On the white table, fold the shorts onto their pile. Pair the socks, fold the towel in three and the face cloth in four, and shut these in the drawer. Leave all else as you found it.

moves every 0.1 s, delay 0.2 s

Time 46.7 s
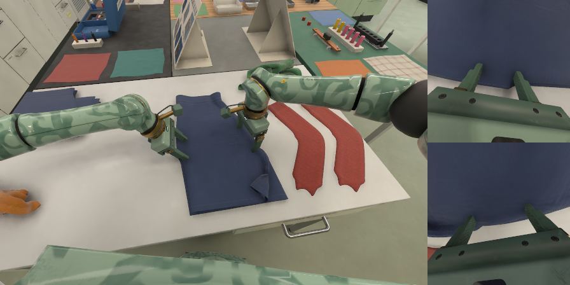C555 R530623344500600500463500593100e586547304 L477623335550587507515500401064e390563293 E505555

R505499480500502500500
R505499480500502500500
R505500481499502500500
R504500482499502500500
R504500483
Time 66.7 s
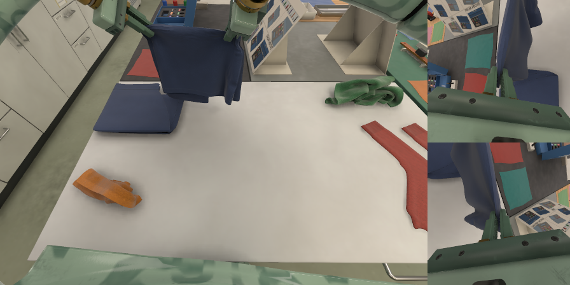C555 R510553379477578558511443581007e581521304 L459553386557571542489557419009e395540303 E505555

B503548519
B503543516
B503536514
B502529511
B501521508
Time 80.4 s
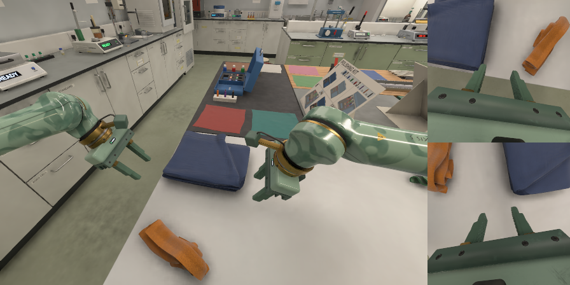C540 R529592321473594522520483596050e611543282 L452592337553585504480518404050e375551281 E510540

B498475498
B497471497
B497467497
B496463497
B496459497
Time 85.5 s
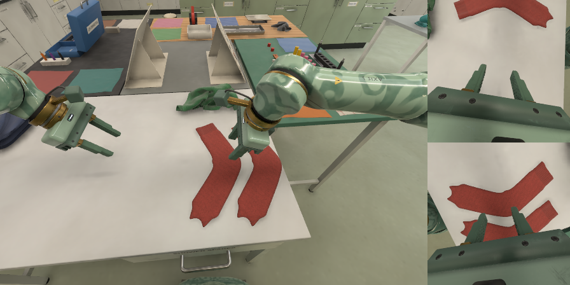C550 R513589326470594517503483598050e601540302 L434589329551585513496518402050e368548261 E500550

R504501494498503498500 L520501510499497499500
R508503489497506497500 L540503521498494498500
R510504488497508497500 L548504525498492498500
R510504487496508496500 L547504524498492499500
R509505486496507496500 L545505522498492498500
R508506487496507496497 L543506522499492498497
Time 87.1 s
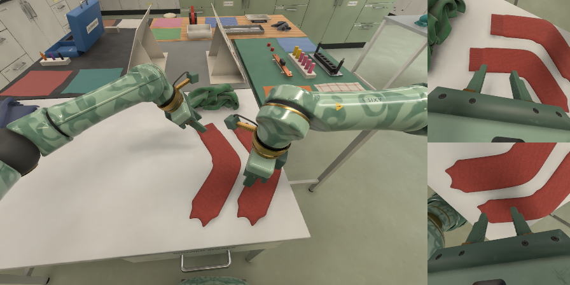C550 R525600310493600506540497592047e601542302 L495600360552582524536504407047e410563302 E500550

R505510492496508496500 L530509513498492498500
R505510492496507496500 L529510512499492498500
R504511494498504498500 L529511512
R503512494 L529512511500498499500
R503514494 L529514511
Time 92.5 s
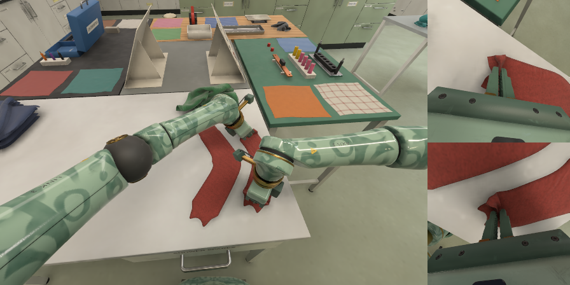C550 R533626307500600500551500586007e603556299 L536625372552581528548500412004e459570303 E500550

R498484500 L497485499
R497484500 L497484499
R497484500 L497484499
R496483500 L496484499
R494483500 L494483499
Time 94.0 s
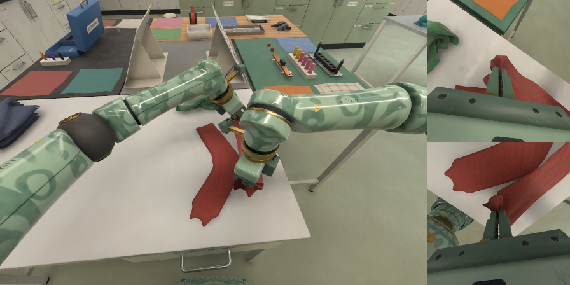C550 R523601307500600500551500586005e595542305 L525599371552581528547500412004e442561309 E500550

hold
hold
hold
hold
hold
hold
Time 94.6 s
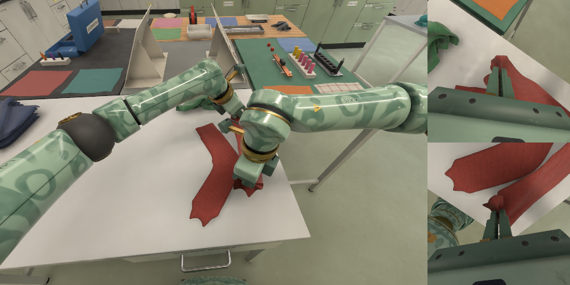C550 R523601307500600500551500586005e595542305 L525599371552581528548500412004e441561309 E500550

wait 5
R494499499 L493499500
R489498499 L487498500
R486498499 L484498500
R486498499 L485498500
R486498499 L486498499
R486498499 L485498499
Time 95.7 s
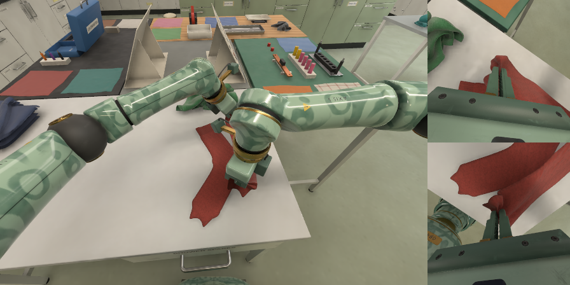C550 R517600307500600500551500586005e590542307 L519599371552581528548500412004e436561308 E500550

R486498499 L485498500
R487498499 L486498500e488496500
L492499500
R498499500
hold
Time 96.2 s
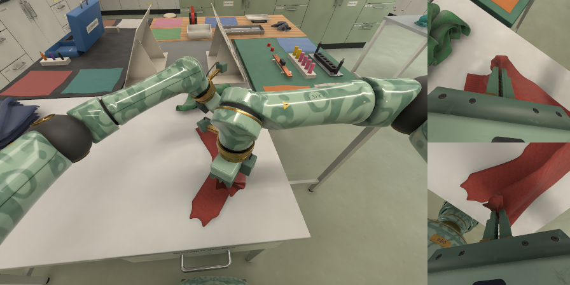C550 R511599307500600500551500586005e584542309 L512598371552581528548500412004e430561308 E500550

R500500499
hold
hold
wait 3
R498505499 L498505499
R496510499 L496511499
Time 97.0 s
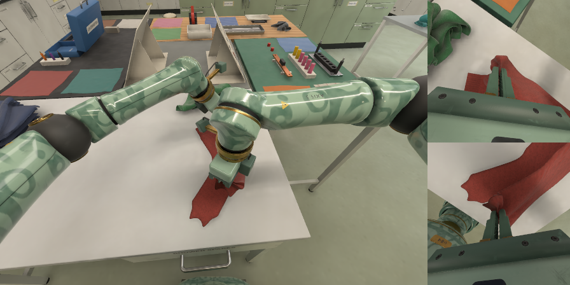C550 R511599307500600500551500586005e583542310 L512598371552581528548500412004e430561308 E500550

R495512500 L494513500
R495512500 L494512500
R495513499 L494512500
R495513498 L494513499
R494512499 L494513500
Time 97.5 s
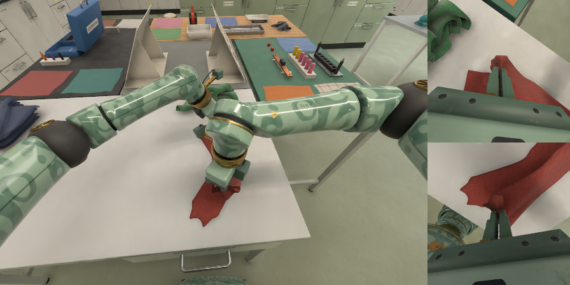C550 R508605307500600500551500586005e581545310 L510604371552581528547500412004e428564307 E500550

R494513499 L493513499
R493513499 L492513499
R493513499 L492512499
R493513499 L492512499
R493513498 L493513499
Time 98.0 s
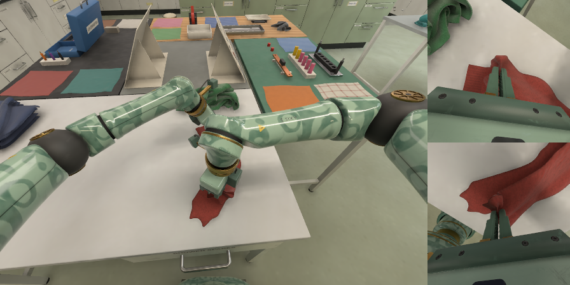C550 R505613307500600500551500586005e577551310 L505612371552581528548500412004e426568304 E500550

R494512499 L493512500
R495512499 L493512499
R494512499 L494511499
R494512499 L494511499
R495511499 L494511499
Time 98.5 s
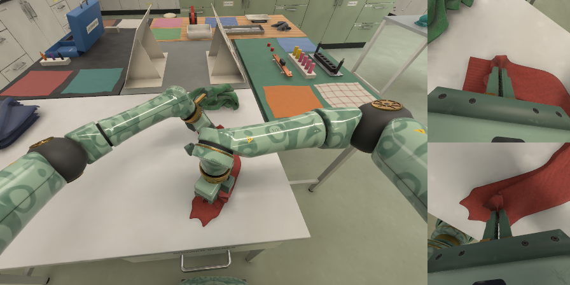C550 R502620306500600500551500586005e573554310 L502619371552581528548500412004e424571303 E500550

R496510499 L495510499
R497506499 L497505500
hold
L500500499
hold
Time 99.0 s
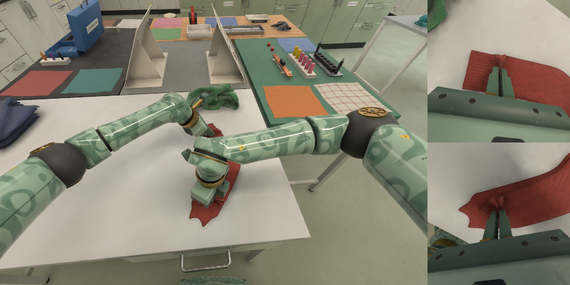C550 R499625306500600500551500586005e571558309 L499623371552581528548500412004e423574301 E500550

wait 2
R498500497500500500510 L500500502499500500510
R496500494500500500514 L499500505499500500515
R496500493 L499500505
R496500494500500500510 L498500505501500500510
R497500494 L498499505
R498500495500500500510 L498499504500500500509
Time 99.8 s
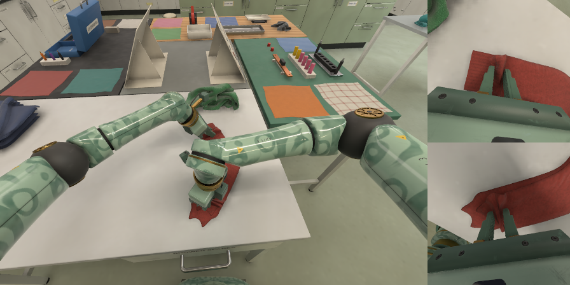C550 R498625304500600500551500586029e569559309 L499624373552581528548499412029e425573302 E500550

R498500496 L498499503
R499499497500500500509 L497499503500500500510
R499499497 L497499503
R500498499 L497498502
R501490499 L497490502
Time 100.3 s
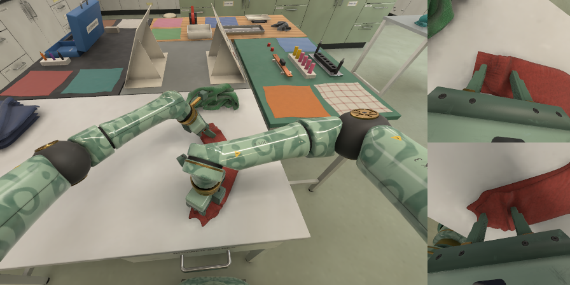C550 R497625302500600500551500586048e568559309 L498624375552581528548500412048e426573302 E500550

R502480500 L496480502
R502473500 L495473501
R504471500500499500500e504485503 L493472500500499501500
R505475501500494499500e504485503 L492476501500496501500
R507481502500488497500 L491483501499493501500
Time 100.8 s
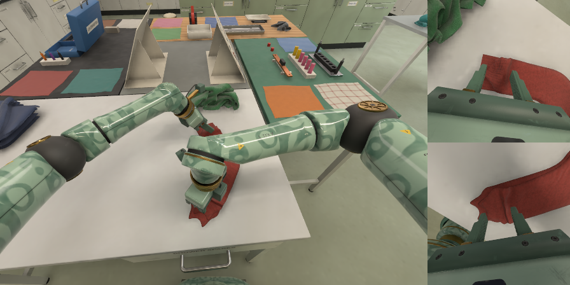C550 R497618302500600500551500586048e569554311 L496616376552581528548500412048e423570303 E500550

R510483505500486497500 L489486502499491501500
R512484507500486497500 L487486502499491501500
R515484509500486497500 L485486501499491501500
R517485511499486497500 L483487500499491501500
R519486514499487497500 L481487501499491501500
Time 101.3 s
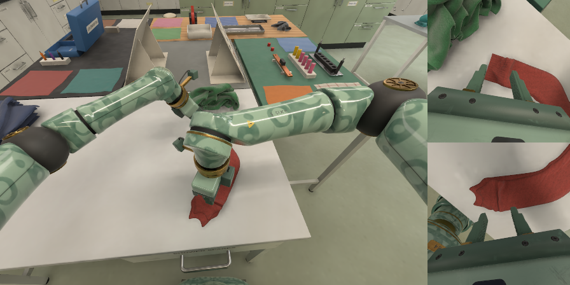C550 R503606304504600501531498595048e573542312 L489605377546582534560500420048e416563304 E500550

R521486517500487497500 L480488501499491501500
R524487519500486498500 L479489500499491501500
R526488520500486498500 L477490500498491501500e486489497
R529488523500486497500 L476491500498491501500
R531489525500486496500 L474492500499491501500
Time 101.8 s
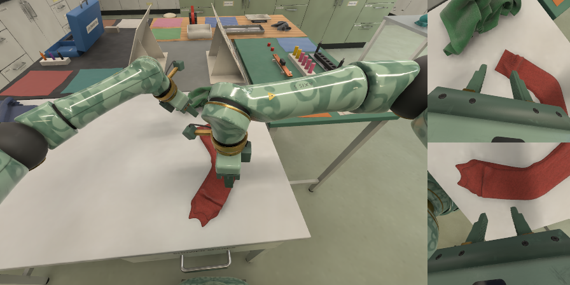C550 R514598313508600501505498600048e583532310 L478599377538584539573499432048e408559302 E500550

R532491526500486497500 L471492500499491502500
R534493527500486497500 L470493500499491502500
R536494530501486497500 L469495499499491501500
R538494532501486497500 L468496499499491501500
R540496533500486497500 L466497499499491501500
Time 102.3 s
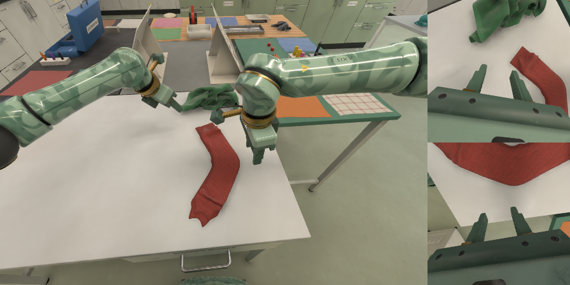C550 R532593328513599504478499598048e594525304 L463595377529586543584500445048e400555298 E500550

R539498531500487497500 L467498499499492501500
R525498520500492498500 L479499499499495501500
L493499499
hold
R499500499
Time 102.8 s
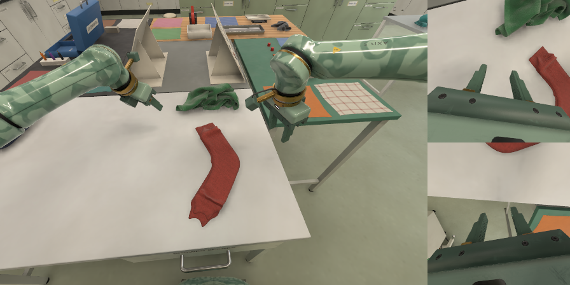C550 R549592342515599506459500591048e600522301 L448594377522587545590500457048e394554294 E500550

hold
hold
hold
R499500499
hold
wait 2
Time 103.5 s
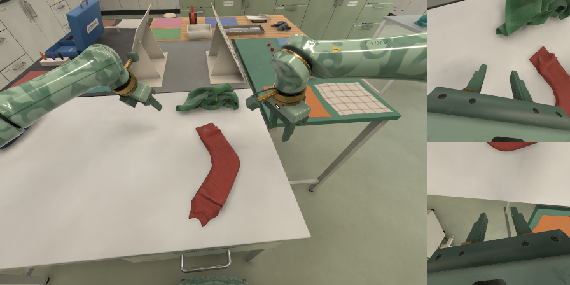C550 R549592342516599507459500591048e600523301 L448594377521587545590500457048e394554294 E500550

R500502499 L500503500
R500509500e501510503 L500510500e500514501
R500519500e501517505 L500519500e499527503
R500525500e502521506 L500526500499500500500e498533503
R500524501e502521506 L500525501e498531503
R500521499e502520506 L500521499e498529503
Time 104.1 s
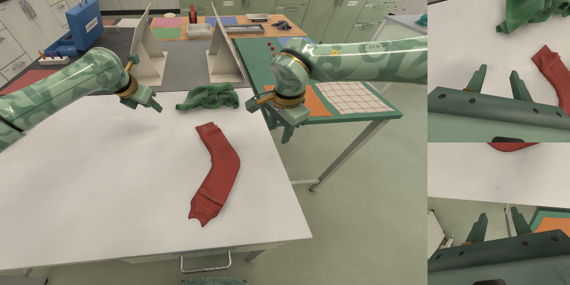C550 R549593341516599507459500591048e600523301 L448595376521587545590500457048e394556294 E500550

R500516498e503517505 L500515499e496525503
R500508499e503510503 L500508499501500500500e496518503
L500500499e498508501
hold
R500499498
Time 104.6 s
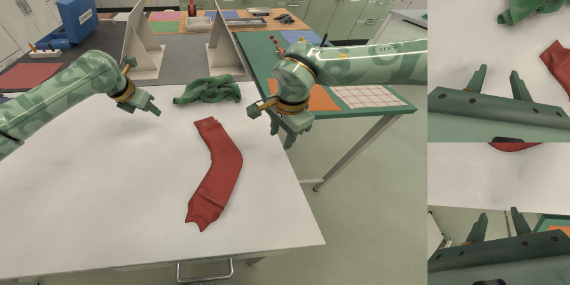C550 R549591335516599507459500591048e602520297 L448594370522587545590500457048e392559289 E500550

hold
hold
R498498509502494498497 L503500508501500499497
R496496518505488496496 L505500516503499499495
R496496523505486496500 L506500519503499499500
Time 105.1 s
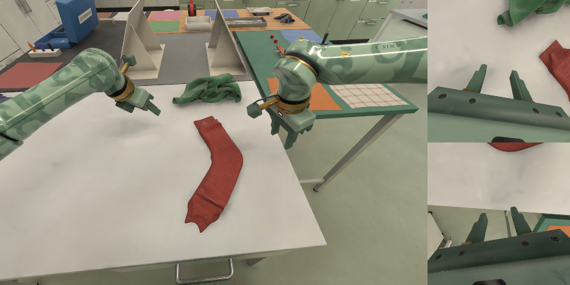C550 R549592336516598507458500591047e601520298 L448594371522587545590500457048e393560290 E500550

R495496523505486496500 L507500518503499498500
R495496523505486496500 L506499517504500499500
R495497523506485496495 L505500516504500499496
R495497523506485496500 L505500515504499498500
R495497523505486496500 L505501514503499498500
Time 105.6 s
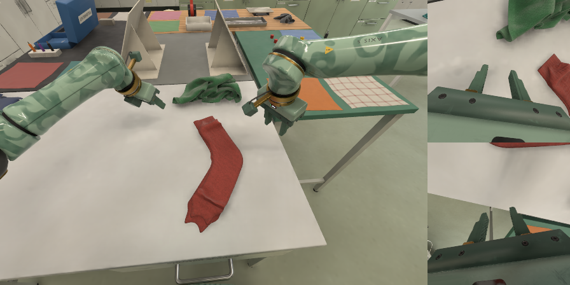C550 R546590348520596521435497576039e594518301 L452594381523583550591500458039e399561295 E500550

R494498523505486496500 L505501513503499499500
R493499523505486496496 L504500513504499499496
R493498524505486495500 L505500512504499498500
R493498524506486496500 L504501511503500499497
R493498524506486496500 L504502510503500499500
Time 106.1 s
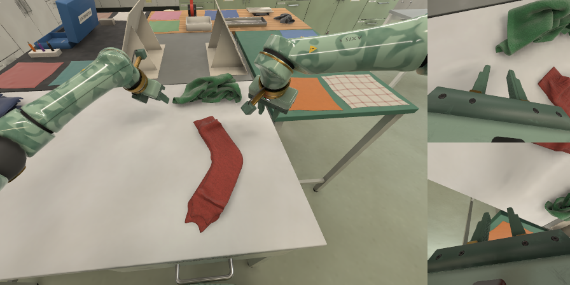C550 R543589361520592535417497555035e588518304 L454595389525579556591500459035e404562297 E500550

R494498524505486496495 L503501509504499499500
R493498523505486496500 L503501507504499498500
R492499523506486496500 L503501506503499498500
R492501524507487497500 L503502505
R492503525507488499497 L502502505501500500497
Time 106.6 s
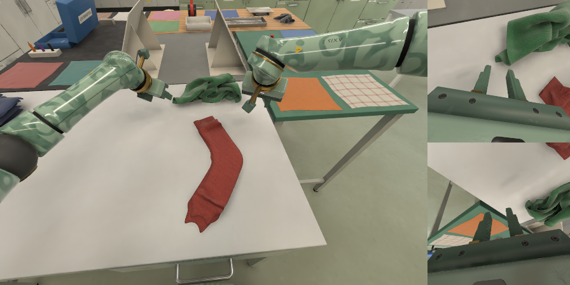C550 R539588374516587547406499534030e585520305 L456595394526576560592500460032e407564298 E500550

R491506525507488500500 L502503504500500500497
R491508525507489500500 L502503504500500500500
R491511525507489500500 L502503503
R490513525508488500497 L501504502
R490514525508488500500 L501505501
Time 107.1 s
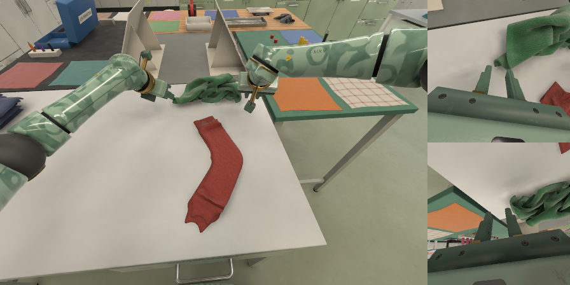C550 R534591388507580560401500511027e582526307 L457597397527575561592500460029e410564299 E500550

R491514524507490500500 L501504501
R494508514504494500500
R498502504502498500500
L500499499
hold
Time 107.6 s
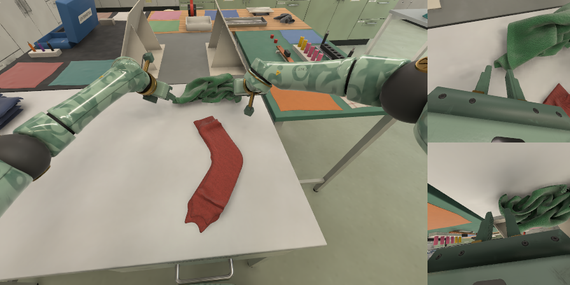C550 R530598400495573569400500493024e577536309 L458600397526575561592500460029e411565299 E500550

hold
hold
R500498500
hold
hold
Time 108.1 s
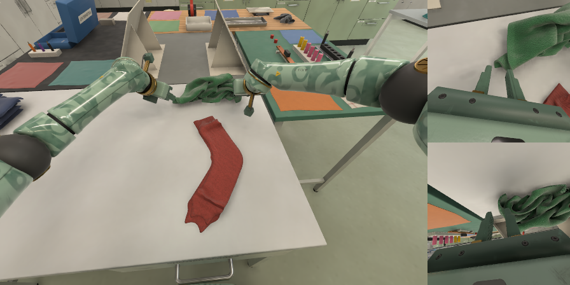C550 R530598400495572569400500492024e577536309 L458600398526575561592500460029e411565299 E500550

hold
R501506498 L501502502
R502513497 L503504505
R502515498 L503506507
R501513499 L503506507
R501510499 L503505505
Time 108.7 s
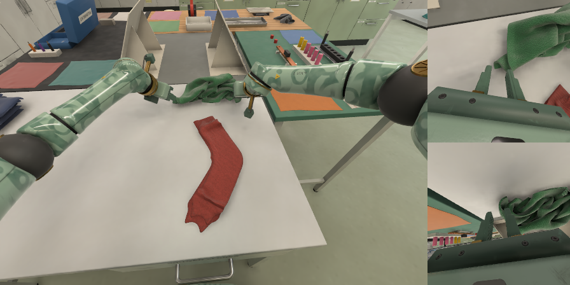C550 R530601400495572569400500493024e577538309 L459601399526575561592500460029e414565300 E500550

R501507499 L502505505
R501506500 L502506505
R500504502 L502506505
R499502505 L502505504
R499502507 L503504504
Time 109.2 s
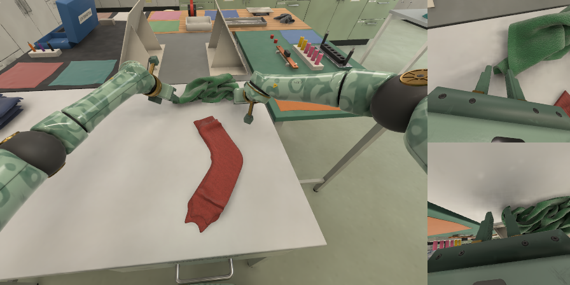C550 R531606400495572569400500493024e576541310 L460605403526575561592500460029e419565302 E500550

R500502510 L502505504
R499501512 L502506504
R499500514 L502505504
R499500513 L502504504
R500500508
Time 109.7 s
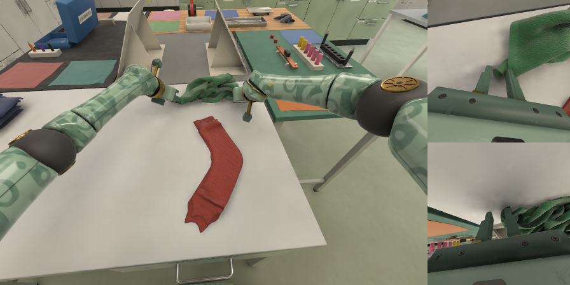C550 R530608405495572569400500492024e572544310 L461608405526575561592500460029e422565303 E500550

L500501500
hold
hold
hold
R500499500500500500495 L500501500500500500493
hold
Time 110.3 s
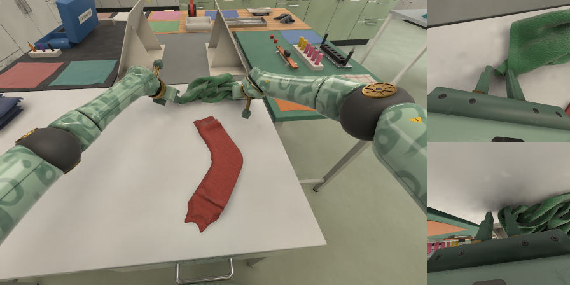C550 R530608409495572569400500492024e567547310 L461609406527574561592500460029e424565304 E500550

hold
L500501499500500501497
hold
hold
R500499499500500500495 L499501499500500500495
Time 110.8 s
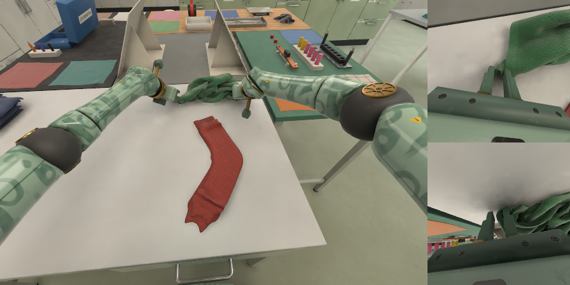C550 R530608409495572569400500492019e567547310 L462609406527574561592500460019e424565304 E500550

hold
hold
hold
hold
hold
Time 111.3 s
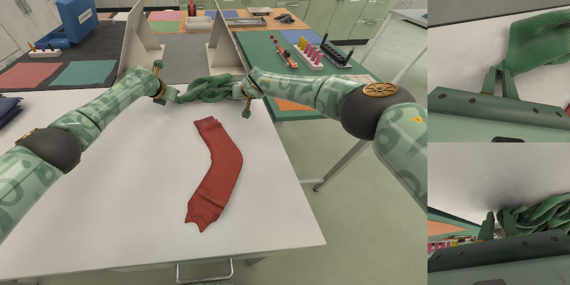C550 R530608408495572569400500492019e567546310 L462609406527574562592500460014e424565304 E500550

R500500500500500500493 L499501500500500501493
R500500500500500500493 L499501500500500501493
R499500500500500500495 L500501499499500500494
hold
hold
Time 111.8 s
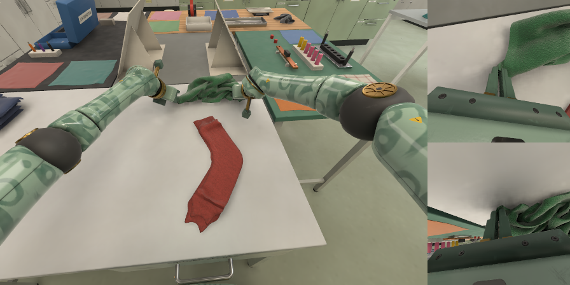C550 R530608409495572569400500492004e567547310 L461609406527574562592500460006e424565304 E500550

hold
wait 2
L499501499500500501490
hold
L500501500500500500500
hold
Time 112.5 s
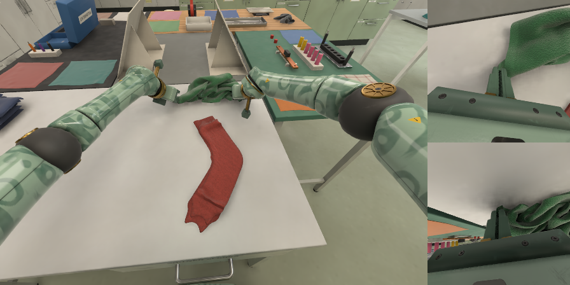C550 R530608409495572569400500492003e567547310 L461609406527574561592500460003e424565304 E500550

hold
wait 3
R500491499 L498492498
R500482498 L497482498
R500476498 L496476498
R500477497 L496476497
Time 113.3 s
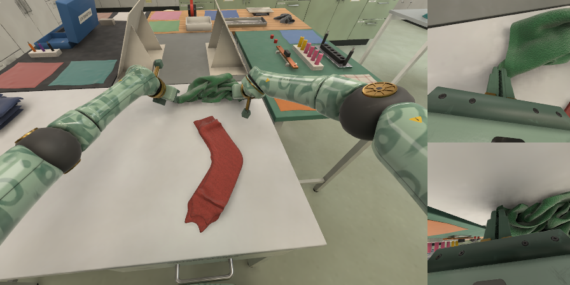C550 R530606408495572569400500492003e567546310 L461608406527574561592500460003e423565304 E500550

R500478498 L496477497
R500478498 L496477497
R500478498 L496477497
R500478498 L495477497
R499477498 L495477497
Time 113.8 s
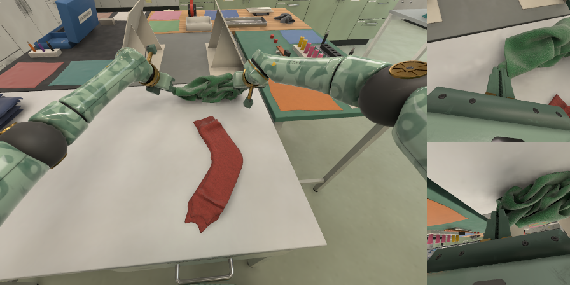C550 R530594407495572569400500492003e571537310 L459595405527574561592500460003e419561304 E500550

R499477498 L495477497
R499477499501499500500 L495477497e492488500
R499478499501497500500 L494477497501499500500
R499477499501497500500 L494477497
R499477498501497500500 L494476498501499500500
